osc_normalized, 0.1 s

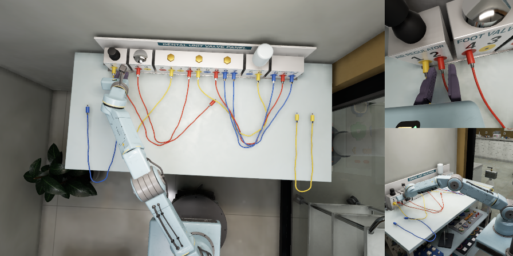R 806 335 84, 77 -2 -64, -3 -100 -1, 25. Base. Camera 494 35 1264, 9 1 -100, 5 -100 0

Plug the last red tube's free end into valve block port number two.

[-0.042, -0.119, 0.008, -0.006, 0.001, -0.060, 0.32, 0.000, 0.000, 0.000]
